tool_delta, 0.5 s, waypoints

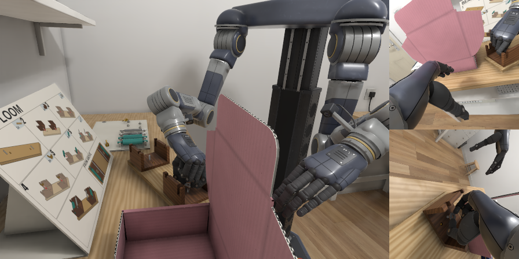R -8 348 516, -16 95 -26, 84 0 -54, 6, tips 18 32 107, 18 60 108, 6 45 63, -10 43 56, -22 42 51. L 210 284 395, -35 93 10, 82 25 52, 96, tips 15 12 123, 21 -106 124, 4 -106 125, -13 -107 122, -28 -104 102. Base. Camera 391, 1 34 94, 100 -3 0

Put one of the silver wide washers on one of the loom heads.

R502500507500500500494t500508496i501493496m500500500r500499500l501499501 L500500500 B500500500
